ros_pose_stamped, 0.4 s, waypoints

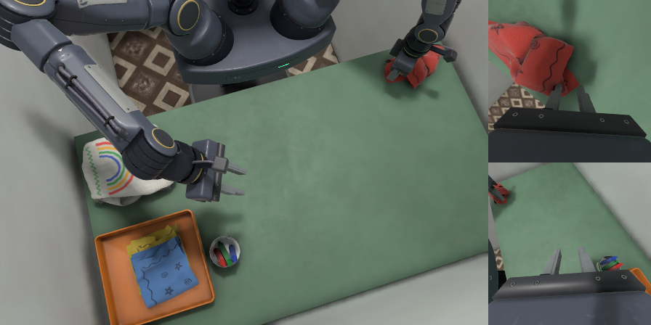R 505 -167 249, 24 59 -77, 93 -37 0, 33. L 278 371 37, 0 0 -100, 69 -73 0, 31. Base. Camera 653 -196 984, -24 7 -97, 29 96 0
right_pose: {position: {x: 0.5053, y: -0.1673, z: 0.2491}, orientation: {x: -0.779, y: -0.527, z: -0.281, w: 0.192}}
right_gripper: {position: 0.0333}
left_pose: {position: {x: 0.2780, y: 0.3706, z: 0.0367}, orientation: {x: 0.929, y: 0.369, z: -0.001, w: 0.002}}
left_gripper: {position: 0.0306}
base: {forward: 0.0000, left: 0.0000, turn_left: 0.000}

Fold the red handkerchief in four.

right_pose: {position: {x: 0.5054, y: -0.1674, z: 0.2491}, orientation: {x: -0.779, y: -0.527, z: -0.281, w: 0.191}}
left_pose: {position: {x: 0.2779, y: 0.3711, z: 0.0315}, orientation: {x: 0.929, y: 0.370, z: 0.000, w: 0.002}}
